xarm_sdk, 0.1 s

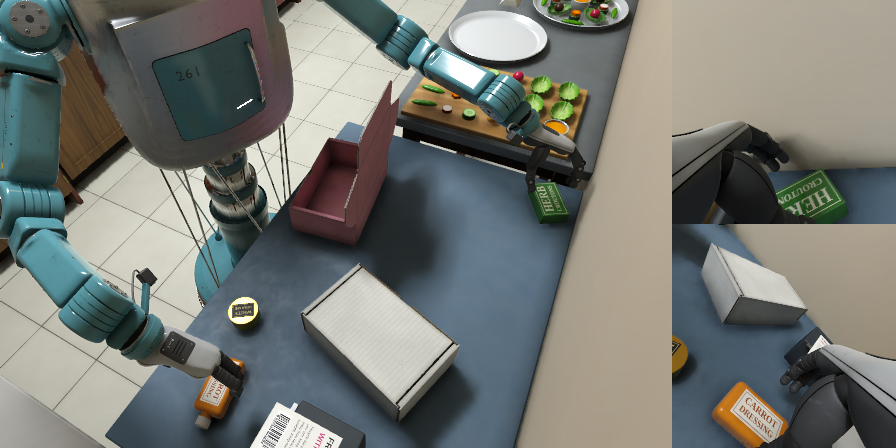R 593 -256 69, 0 0 -100, 78 62 0, 76, tips 15 1 124, 21 92 125, 4 92 125. L 618 509 70, 36 -10 -93, -48 -87 -10, 67, tips 16 -6 124, 21 -88 125, 4 -88 125. Base. Camera 949 -200 790, -55 30 -78, 54 84 -5
right.set_servo_cartesian([593.3, -255.7, 68.9, -179.9, 0.2, 128.5])
right.set_gripper_position(673)
right.move_thumb(15.0, 0.8, 124.1)
right.move_index(21.4, 91.8, 125.3)
right.move_middle(3.6, 91.8, 125.0)
left.set_servo_cartesian([618.0, 509.1, 69.7, -174.0, -21.0, -31.3])
left.set_gripper_position(594)
left.move_thumb(15.5, -5.8, 123.8)
left.move_index(21.5, -87.9, 125.2)
left.move_middle(4.0, -87.7, 124.8)
base.move(0.0, 0.0, 0.0)

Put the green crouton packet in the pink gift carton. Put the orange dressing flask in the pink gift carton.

right.set_servo_cartesian([595.1, -255.1, 43.3, -179.8, 0.2, 128.5])
right.set_gripper_position(670)
right.move_thumb(15.3, 0.5, 124.0)
right.move_index(21.4, 92.0, 125.3)
right.move_middle(3.7, 92.2, 124.9)
left.set_servo_cartesian([617.7, 509.7, 44.9, -174.1, -21.0, -31.3])
left.set_gripper_position(595)
left.move_thumb(15.6, -5.8, 123.8)
left.move_index(21.4, -88.1, 125.2)
left.move_middle(4.0, -88.7, 124.7)
base.move(0.0, -0.1, 0.0)
